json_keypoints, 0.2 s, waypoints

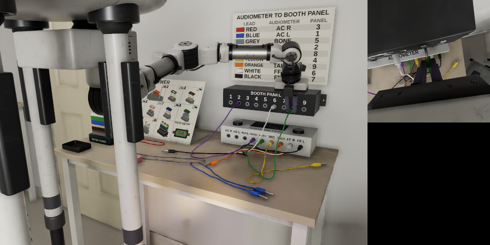R 807 -363 192, 34 -1 -94, 0 -100 1, 13. Base. Camera -361 -603 438, 82 51 -26, 52 -85 -1
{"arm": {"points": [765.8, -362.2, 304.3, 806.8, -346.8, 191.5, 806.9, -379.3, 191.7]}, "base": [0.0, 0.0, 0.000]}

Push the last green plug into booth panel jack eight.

{"arm": {"points": [771.6, -362.1, 303.4, 812.5, -352.8, 190.5, 812.5, -372.8, 190.7]}, "base": [0.1, 0.0, 0.000]}
